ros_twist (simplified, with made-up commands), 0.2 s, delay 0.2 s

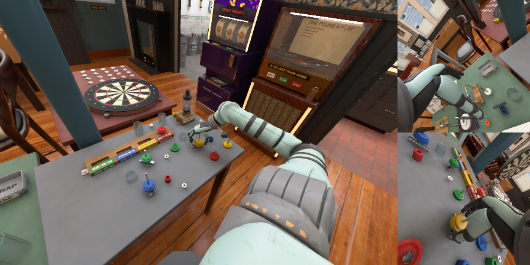R 365 -472 40, 0 0 -100, 88 47 0, 51, tips 12 7 104, 18 71 105, 3 71 105. L 516 204 284, 0 0 -100, -100 0 0, 81, tips 13 10 103, 18 -89 104, 3 -90 105. Base. Head -52 37. Camera 117 -70 516, 40 -63 -67, -78 -61 11

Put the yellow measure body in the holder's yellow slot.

right_twist: {linear: {x: 0.000, y: 0.000, z: 0.000}, angular: {x: 0.00, y: 0.00, z: 0.00}}
right_gripper: {position: 0.041}
right_thumb: {thumb_x: 0.000, thumb_y: 0.018, thumb_z: 0.000}
right_index: {index_x: 0.000, index_y: -0.022, index_z: 0.000}
right_middle: {middle_x: 0.000, middle_y: -0.020, middle_z: 0.000}
left_twist: {linear: {x: 0.000, y: 0.000, z: 0.000}, angular: {x: 0.00, y: 0.00, z: 0.00}}
left_gripper: {position: 0.081}
left_thumb: {thumb_x: 0.000, thumb_y: 0.000, thumb_z: 0.000}
left_index: {index_x: 0.000, index_y: 0.000, index_z: 0.000}
left_middle: {middle_x: 0.000, middle_y: 0.000, middle_z: 0.000}
cmd_vel: {linear: {x: 0.000, y: 0.000}, angular: {z: 0.00}}
head: {pan: 0.00, tilt: 0.00}
